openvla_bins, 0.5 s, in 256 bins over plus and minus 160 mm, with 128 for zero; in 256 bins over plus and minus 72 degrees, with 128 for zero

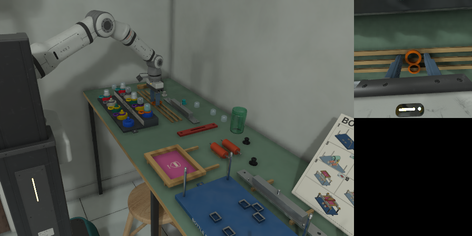R -120 -91 1525, -3 89 45, -53 -39 75, 48. Base. Camera 631, 3 -89 -45

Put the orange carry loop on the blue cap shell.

128 128 128 128 128 128 72 128 128 128
